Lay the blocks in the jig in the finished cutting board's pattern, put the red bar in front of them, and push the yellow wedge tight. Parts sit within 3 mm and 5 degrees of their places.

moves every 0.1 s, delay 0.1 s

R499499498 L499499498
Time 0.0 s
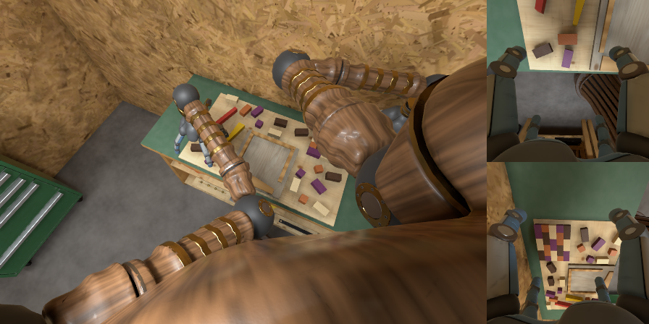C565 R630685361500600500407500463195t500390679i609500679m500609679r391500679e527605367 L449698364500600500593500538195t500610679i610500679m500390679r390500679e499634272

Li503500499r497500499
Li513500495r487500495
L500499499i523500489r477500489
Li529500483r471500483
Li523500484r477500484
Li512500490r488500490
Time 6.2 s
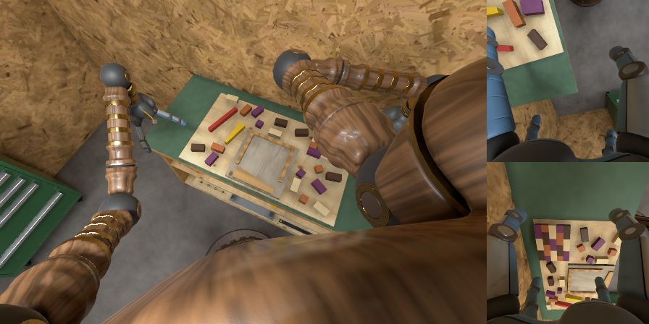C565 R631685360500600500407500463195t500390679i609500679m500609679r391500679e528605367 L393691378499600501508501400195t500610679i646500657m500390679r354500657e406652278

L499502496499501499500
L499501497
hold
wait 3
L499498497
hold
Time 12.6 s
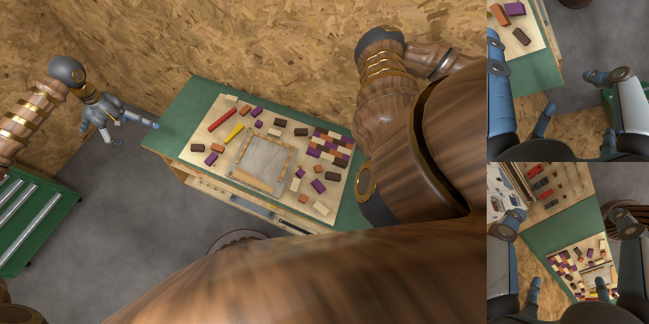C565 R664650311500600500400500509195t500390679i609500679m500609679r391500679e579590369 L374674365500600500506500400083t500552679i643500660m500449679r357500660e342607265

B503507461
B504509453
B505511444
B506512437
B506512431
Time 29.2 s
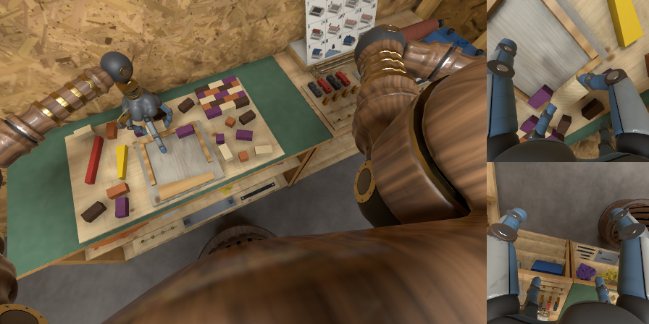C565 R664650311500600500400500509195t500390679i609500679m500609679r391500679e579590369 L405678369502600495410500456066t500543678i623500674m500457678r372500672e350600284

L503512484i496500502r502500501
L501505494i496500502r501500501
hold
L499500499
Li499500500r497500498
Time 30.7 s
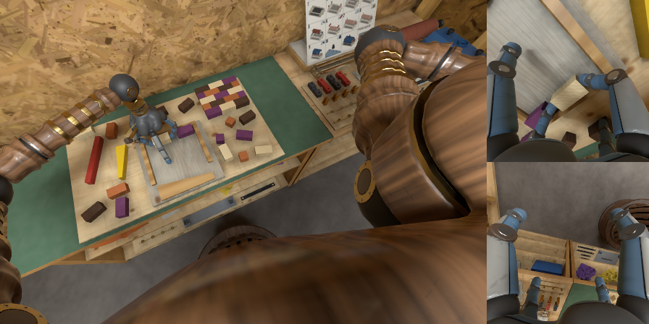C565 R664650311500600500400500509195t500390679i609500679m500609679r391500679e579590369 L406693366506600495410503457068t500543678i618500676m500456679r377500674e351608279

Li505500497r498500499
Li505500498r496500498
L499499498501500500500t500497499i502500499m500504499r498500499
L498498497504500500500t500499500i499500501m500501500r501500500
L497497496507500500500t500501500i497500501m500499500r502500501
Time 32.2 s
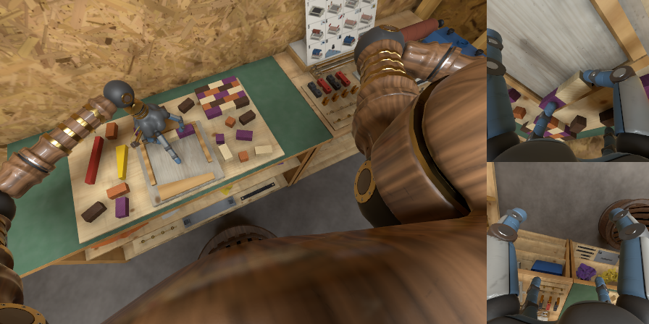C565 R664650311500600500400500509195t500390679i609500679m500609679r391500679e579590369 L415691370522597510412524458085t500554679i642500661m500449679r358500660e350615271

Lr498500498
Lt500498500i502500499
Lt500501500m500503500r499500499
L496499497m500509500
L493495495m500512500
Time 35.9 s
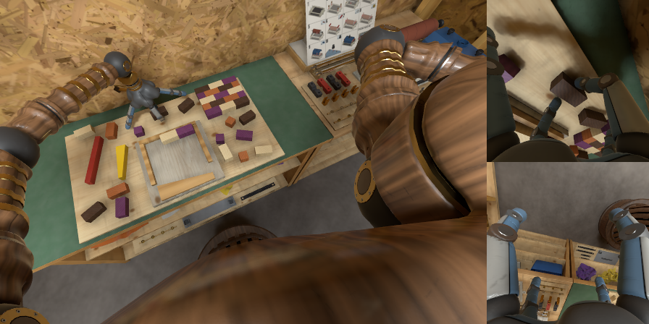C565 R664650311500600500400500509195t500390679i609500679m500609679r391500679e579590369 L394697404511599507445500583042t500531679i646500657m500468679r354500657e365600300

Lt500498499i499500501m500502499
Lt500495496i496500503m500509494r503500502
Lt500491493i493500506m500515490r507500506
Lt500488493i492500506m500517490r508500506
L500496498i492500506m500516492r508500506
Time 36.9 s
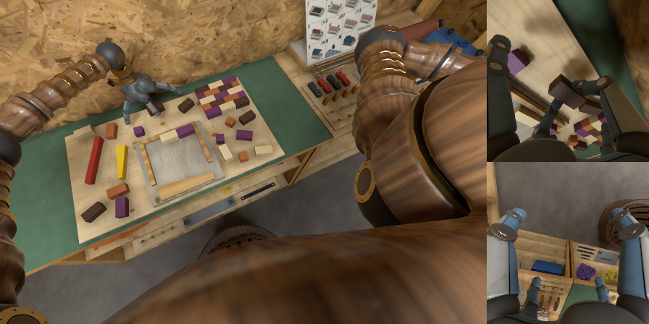C565 R664650311500600500400500509195t500390679i609500679m500609679r391500679e579590368 L395685400511599507446499584030t500525678i630500669m500475678r370500669e358594296

L500488439499505499500i491500505r509500505e468499460
L502498437499505499500i491500504r509500504e471501458
L502502439499506499500
L502509448498505499500i496500502r504500502
L501514461498503499500
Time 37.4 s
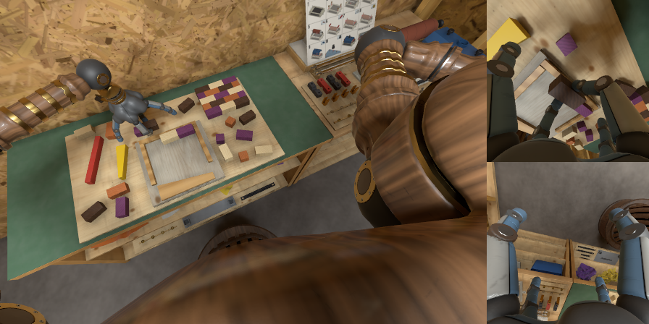C565 R664650311500600500400500509195t500390679i609500679m500609679r391500679e579590369 L396678370511599507454498589030t500525678i617500676m500475678r382500676e340593273

L500511478
L500505492499501500500
hold
hold
hold
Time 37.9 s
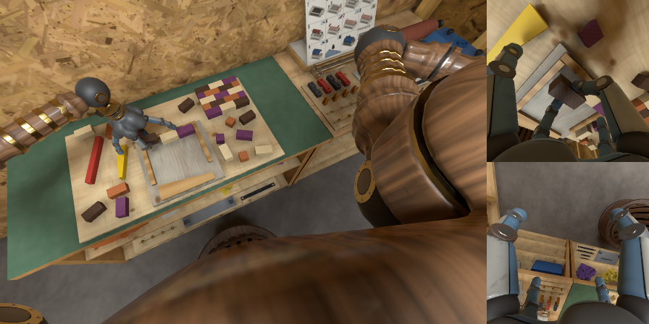C565 R664650311500600500400500509195t500390679i609500679m500609679r391500679e579590369 L396683359511599506457500590030t500525678i616500677m500475678r384500677e337596265

hold
L500507499503500501500t500491496m500513494r501500500
L501515500505500502500t500493497m500510496
L503515500t500494498m500508497
L502510501t500495498m500507497
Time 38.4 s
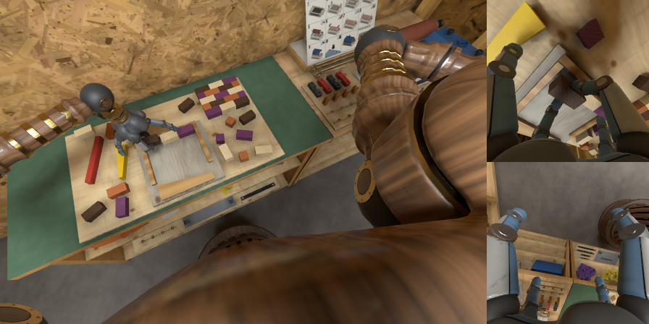C565 R664650311500600500400500509195t500390679i609500679m500609679r391500679e579590369 L397687360510599509457496590031t500525678i616500677m500474678r385500677e338598264

L501508501501500500500i501500500m500507497r498500499
L500508500t500496498i503500499r496500499
L498508501i505500498m500506498r494500498
L497510502i505500497m500505498r494500497
L497509501i504501498r495500497
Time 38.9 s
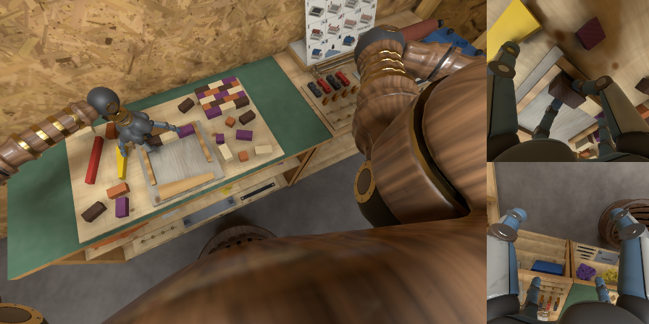C565 R664650311500600500400500509195t500390679i609500679m500609679r391500679e579590369 L397691361508599509457495590032t500525679i621499675m500474679r380500675e339600266

Li503501498r495500497
Lt500497498i502501499r496500498
Lr497500498
Li501501500r498500499
Li501501500r498500499
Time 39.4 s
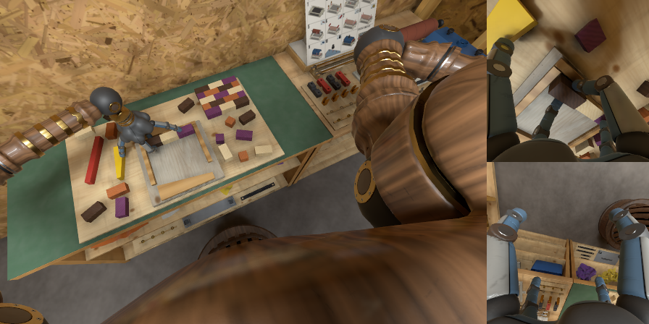C565 R664650311500600500400500509195t500390679i609500679m500609679r391500679e579590369 L396692362506599509457495590032t500525678i627499671m500473679r374500672e340600267

Li500501500r498500499
hold
Lt500497499i499500500m500504498
L500501498501500499500t500499500i500500501m500501500
L500499499500500500500t500501500m500499500e501497504
L501498499t500502500m500499500
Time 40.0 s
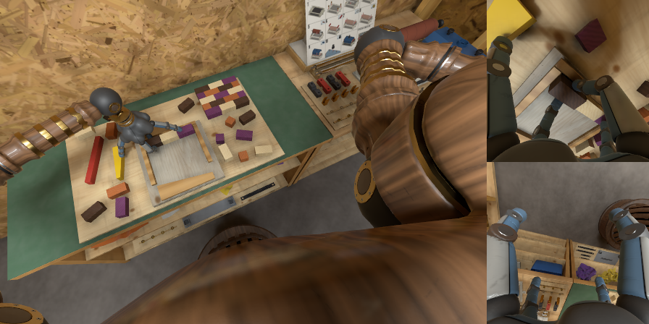C565 R664650311500600500400500509195t500390679i609500679m500609679r391500679e579590369 L397692362506599509457494590033t500525678i629500670m500473679r372500671e340600267

L501495499500500499500t500502500i500500499m500498500
L503478498500499499500t500502500i499500500m500497500
L508463499500496500500t500505500i501500499m500494500r497500498
L528467501498486500500t500505500i515500489r490500493
L550479504497476499500t500504500i515500489r487500491e519502533
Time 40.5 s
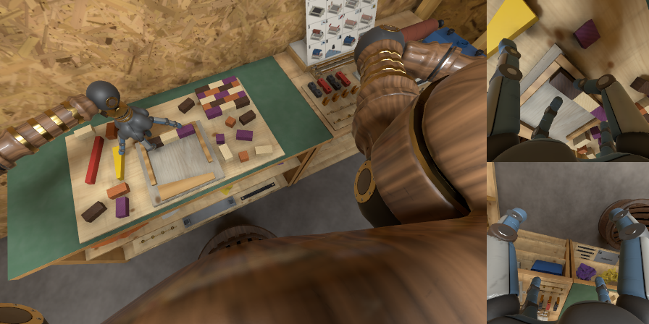C565 R664650311500600500400500509195t500390679i609500679m500609679r391500679e579590369 L399684362506599509454495589040t500529679i625500674m500469679r372500670e339596268

L561491506496471499500m500499500r488500492
L562497506496470500500t500501500r492500493
L563499505496470500500i506500495r495500496
L562499504497470500500e541515539
L562500504497470500500i513500489e543513537
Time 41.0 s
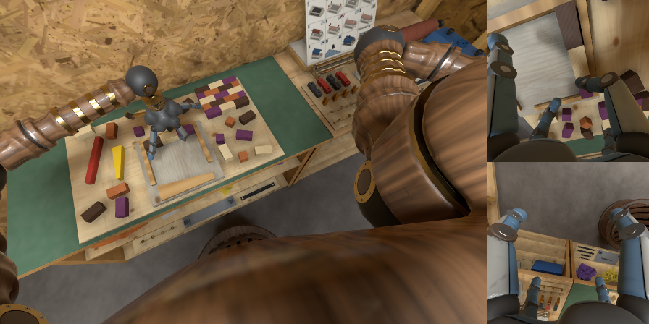C565 R664650311500600500400500509195t500390679i609500679m500609679r391500679e579590369 L429678365503600505416500554047t500533679i635500667m500466679r356500659e354602287

L561501505498470501500
L561508505498471501500i509500492
L556515504498473501500i503500497
L539525502499481501500
L521531500500489500500i502500498r500500499e523515504
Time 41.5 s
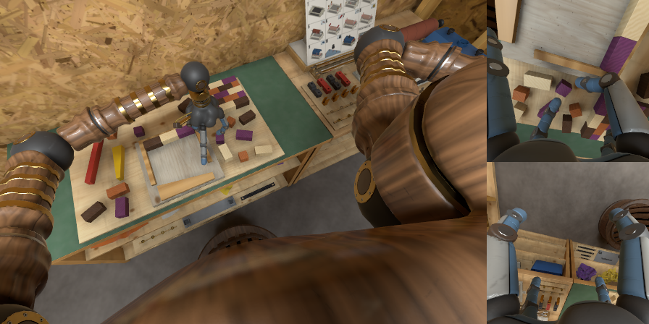C565 R664650311500600500400500509195t500390679i609500679m500609679r391500679e579590369 L462682368500600500400500502048t500534679i645500659m500466679r354500658e379611305

L507522500i504500497
L500508499r499500499
Li502500498r497500497
L499499499r497500497
Lr495500496
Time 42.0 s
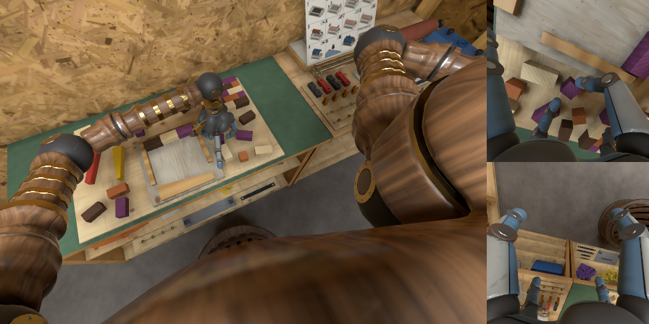C565 R664650311500600500400500509195t500390679i609500679m500609679r391500679e579590369 L468691368500600499400500492048t500534679i646500657m500466679r358500661e385615306

hold
L499501499r495500496
L499510499500499500500
L499518499500497500500
L499514499
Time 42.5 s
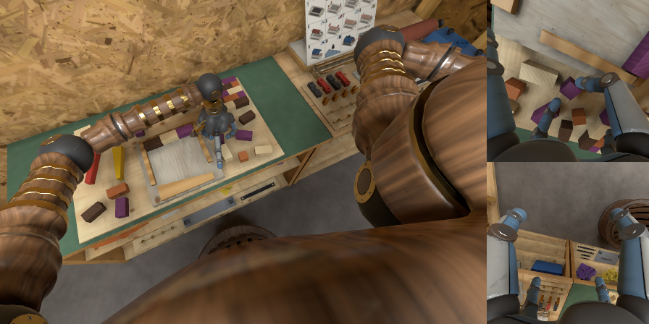C565 R664650311500600500400500509195t500390679i609500679m500609679r391500679e578590369 L468693369500600500400500491048t500534679i646500657m500466679r354500658e385616305

L499505499
L499500499501500500500
hold
hold
hold
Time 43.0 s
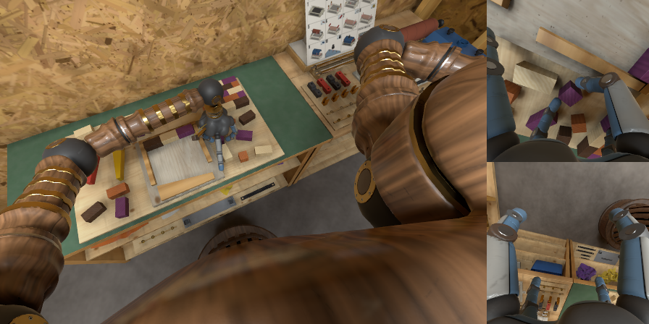C565 R664650311500600500400500509195t500390679i609500679m500609679r391500679e578590369 L468697369500600500401500489048t500534679i646500657m500466679r354500657e386618304

L500500499t500498500m500503500
L500501499t500492500m500509500
Lt500488500m500513500
Lt500488500m500513499
Lt500500499i499500501m500503498r501500501
Lt500496496i496500504m500509494r503500503
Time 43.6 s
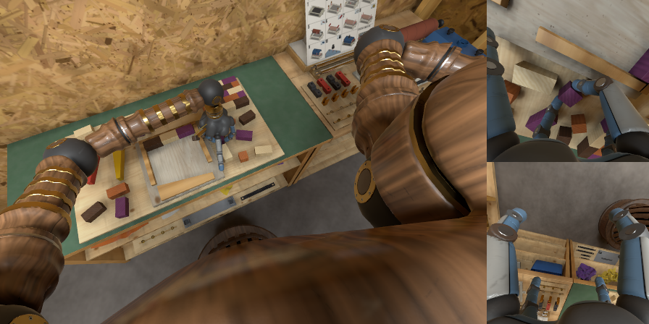C565 R664650311500600500400500509195t500390679i609500679m500609679r391500679e578590369 L468697369500600500401500489032t500525680i646500657m500474681r354500657e386618304

Lt500491493i493500506m500516490r507500506
L499496499t500488494i493500506m500516491r508500507
L498479498t500488494i492500506m500516492r508500507
L495462497i492500506r508500506e492484506
L479457494500497500500i492500506r508500506e480483499
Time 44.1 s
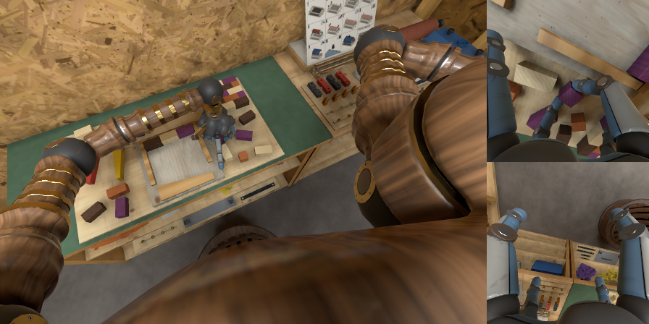C565 R664650311500600500400500509195t500390679i609500679m500609679r391500679e578590369 L468694369500600500401500489030t500526678i638500664m500476678r361500664e385617304

L462464488499495500500i492500505r508500505e468488488
L448477485499493500500i492500505r507500505e462495477
L442489483499492500500i493500504e461500469
L440496482499491500500i493500504r504500502e462502464
L440499482499491500500r500500499e464501463
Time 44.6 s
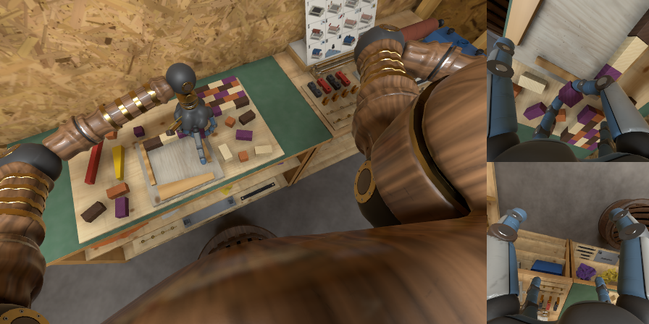C565 R664650311500600500400500509195t500390679i609500679m500609679r391500679e579590369 L447678363500600501402500480030t500526678i626500672m500476678r371500671e367612295

L440500482500492500500i495500502r499500499e467500462
L440500483500492500500r504500502e470500461
L440501482499491501500t500488494i497500501r507500504e473499461
L442503482499492501500i496500502r506500503e477499463
L452508486499493500500e483500469
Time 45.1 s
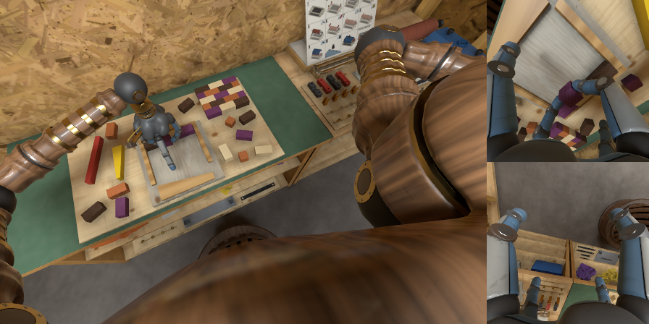C565 R664650311500600500400500509195t500390679i609500679m500609679r391500679e579590369 L415678354500600501407501464030t500526678i619500676m500476678r377500674e349613272

L465512490500495500500r503500501
L481510494500497501500
L494505497r504500501
hold
hold
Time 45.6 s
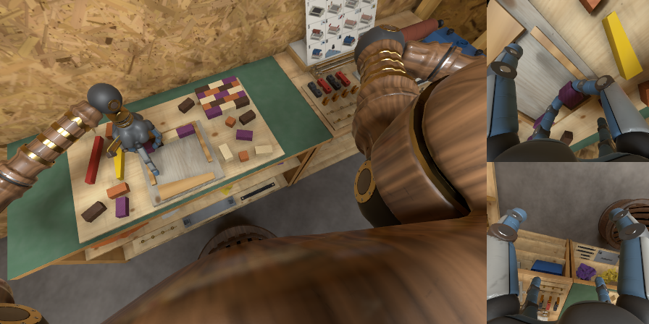C565 R664650311500600500400500509195t500390679i609500679m500609679r391500679e579590369 L399683350500600500410500457030t500526678i616500677m500476678r382500676e344614260

hold
hold
L501511498499500503500t500491495m500512494r500500501
L502521498497500505500t500492497m500510496
L501522499t500494497m500508496
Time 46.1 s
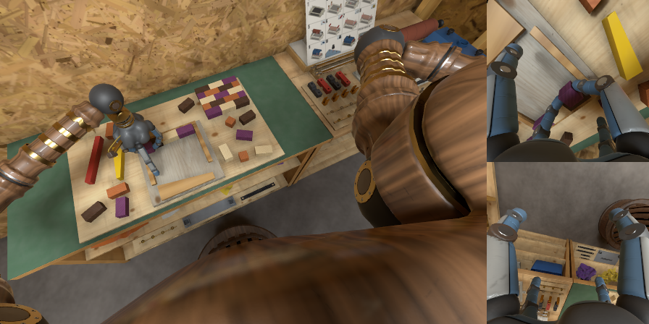C565 R664650311500600500400500509195t500390679i609500679m500609679r391500679e579590369 L399685349498600499410498456030t500526678i616500677m500475678r384500677e344614262

L498516500t500495498m500507497r501500500
L495509502i501500499m500507497r499500499
L493504503t500496498i503500498m500506497r497500498
L495501502i505500497r495500497
Li506500497r494500497
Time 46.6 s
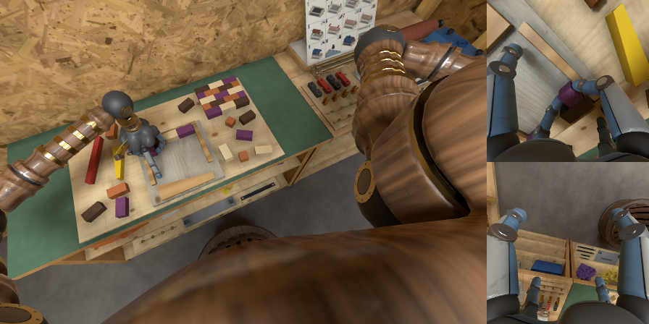C565 R664650311500600500400500509195t500390679i609500679m500609679r391500679e579590369 L398692350496600497410495457031t500525678i616500677m500474679r383500676e347616263

Lt500498499i506500497m500506497r494500497
Li505500498r495500498
Lm500505498
Lt500499500i499500501m500502500r501500501
L500499498t500501500i496500502m500499500r504500502
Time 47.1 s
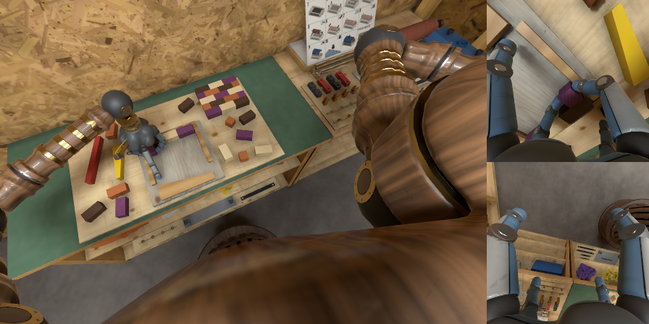C565 R664650311500600500400500509195t500390679i609500679m500609679r391500679e579590369 L397693351495600497410495457032t500525678i625500673m500474679r375500673e347616264

L500498498m500499500
L499495498t500502500m500498499
L499480498t500503500m500498500
L497467495t500506500i504500497m500494500r495500497
L487467481499500499500t500511501i514500491m500489500r486500491e485485486
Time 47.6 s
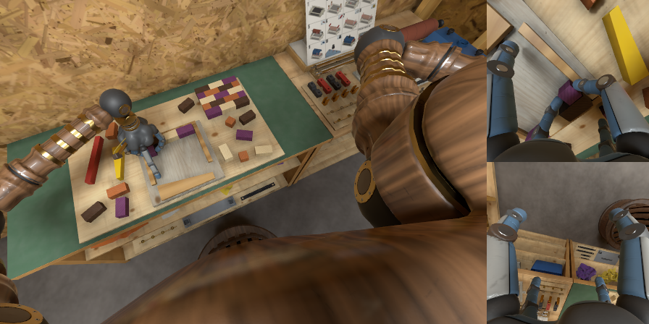C565 R664650311500600500400500509195t500390679i609500679m500609679r391500679e579590369 L398689350495600497410495457037t500528678i621500675m500471679r379500674e346615263

L476477464497500497500t500516501i516500490m500485500r482500488e481490468
L469487455497499496500t500518501i513500491m500483500r483500489e481494456
L467495452497499496500t500513500i510500493m500487500r489500492
L467499452496499496500i508500494r494500495
L468503453496499497500r497500497
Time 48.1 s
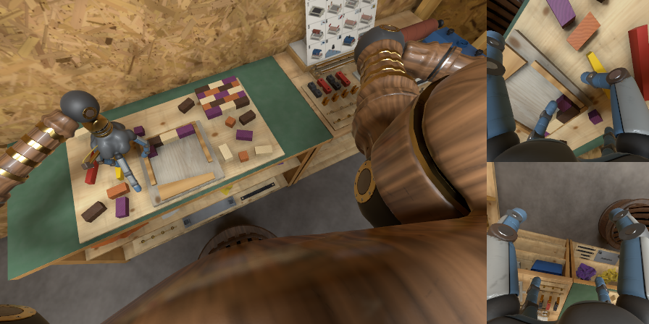C565 R664650311500600500400500509195t500390679i609500679m500609679r391500679e579590369 L386678333500600495410498456078t500550679i638500663m500452679r358500661e337610244

L470511455496499497500i504500497
L472518458496499497500r498500499
L480526471497500498500
L490529485
L497519495499500499500
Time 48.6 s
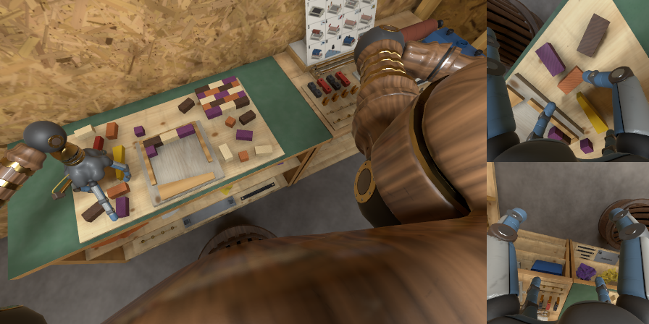C565 R664650312500600500400500509195t500390679i609500679m500609679r391500679e579590370 L371686311505599489411500455083t500552679i646500658m500449679r354500657e335612220

L499507498
hold
hold
hold
L500510499500499501500
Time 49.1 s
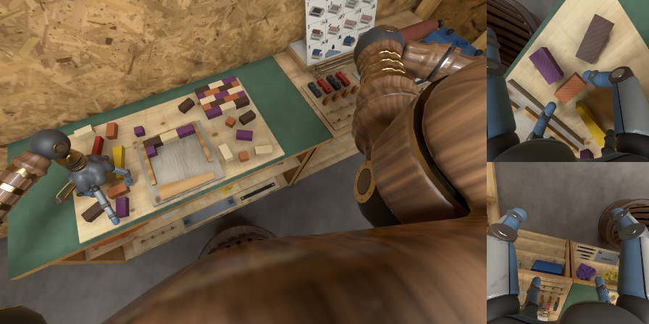C565 R664650312500600500400500509195t500390679i609500679m500609679r391500679e579590369 L370691310506599488411500455083t500552679i646500658m500449679r354500658e336614218

L500519499501498501500
L500515499
L500506499
L500501499500500500500
hold
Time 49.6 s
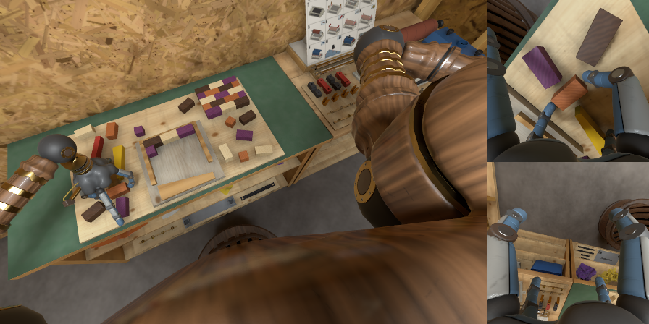C565 R664650312500600500400500509195t500390679i609500679m500609679r391500679e579590369 L370697310506599489412500453083t500552679i646500658m500449679r354500658e337616218

hold
L500500499t500497500m500504500
L500501499t500492500m500509500
Lt500488500m500513500
Lt500488500m500512500
L500500499t500499499m500504498r501500501
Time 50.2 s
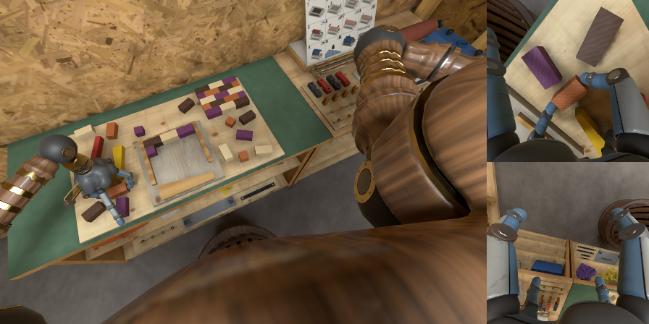C565 R664650312500600500400500509195t500390679i609500679m500609679r391500679e579590369 L370697310506599489412500453069t500544679i646500658m500456680r354500658e337616218

Lt500495497i496500503m500511495r504500504
Lt500490495i493500506m500518492r507500506
L500497499t500488495i492500506r509500508
L500480500t500486495i492500506m500518493r509500507e494490504
L502463502i492500506r507500505e490484507
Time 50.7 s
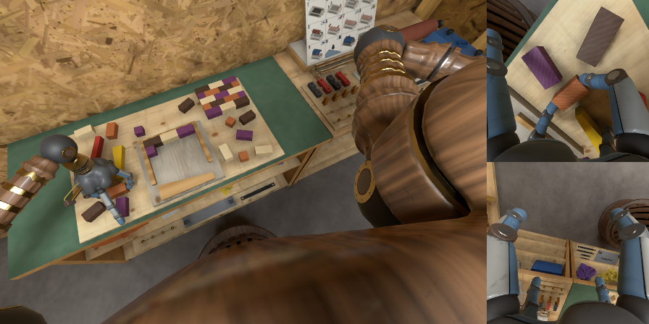C565 R664650312500600500400500509195t500390679i609500679m500609679r391500679e579590369 L371697310506599489412500453066t500544679i640500663m500458679r362500664e337616218

L513458513t500487496i492500505r506500504e492486521
L526464525i492500505r506500504
L535477535499501500500i492500505r506500504
L540489540i492500505r505500503
L542496542500502500500i491500505
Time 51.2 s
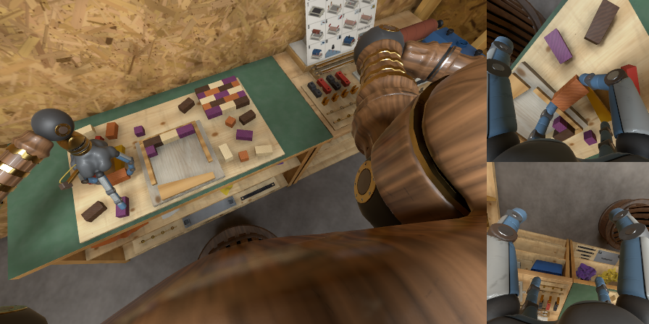C565 R664650312500600500400500509195t500390679i609500679m500609679r391500679e579590370 L380679320505599488411500454066t500544679i627500671m500458679r372500671e335611233

L542498542
L542499541i496500502r503500501e519501555
L542500541501501499500i497500501e521499554
L541501541t500487495i497500501r504500502
L539503540r505500502
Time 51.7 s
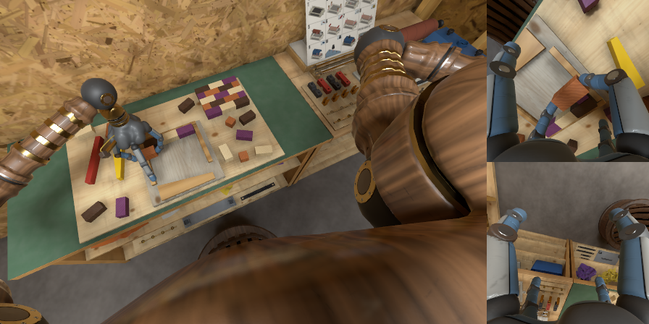C565 R664650311500600500400500509195t500390679i609500679m500609679r391500679e579590369 L403678343505599487410499456066t500543679i618500676m500458679r377500674e344612263

L532508533502501500500
L523513524
L511510512r503500501
L503504502
hold
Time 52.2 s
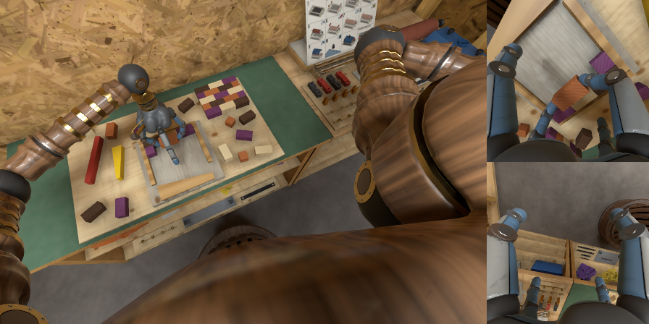C565 R664650311500600500400500509195t500390679i609500679m500609679r391500679e579590369 L418682359505599488410499457066t500543679i616500677m500458679r383500676e356613281

L498500498
hold
hold
L499510499500500501500t500489496m500516494
L499521499499500502500t500491497i499500500m500513496e506503504
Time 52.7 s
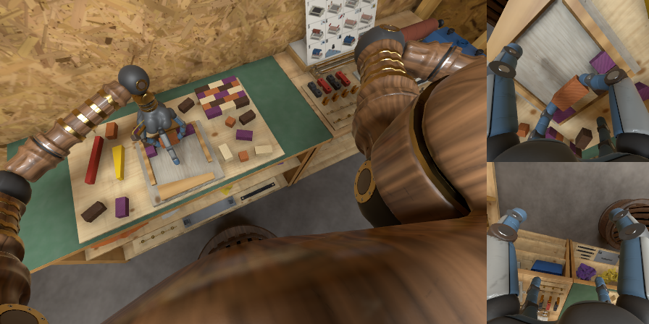C565 R664650311500600500400500509195t500390679i609500679m500609679r391500679e579590369 L418683359506599489410500457066t500543679i616500677m500458679r384500677e356614280

L498522499t500492498m500511497
L497515500t500493498m500509497
L496509502t500494498i501500500m500509497
L496504504t500495498i503500499m500508498r498500499
L497501503i505500498m500507498r496500498
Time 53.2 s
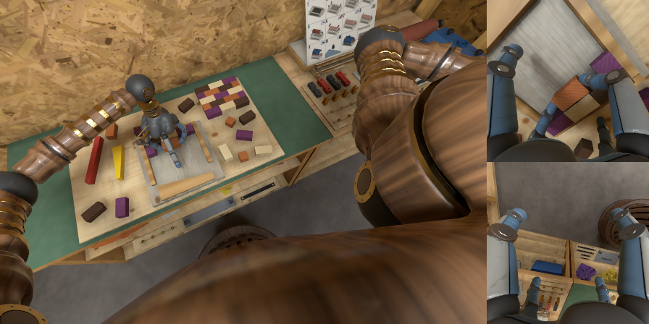C565 R664650311500600500400500509195t500390679i609500679m500609679r391500679e579590369 L417692360504599487410498457067t500544679i615500677m500457679r384500677e358616281

Li505500497r494500497
Li506500497r494500497
Lt500495499i505500497m498506498r494500497
L499499499501500501500t500497499i503500499m499505499r497500499
L500498499506500504500t500499500i499500501m500502500r501500501
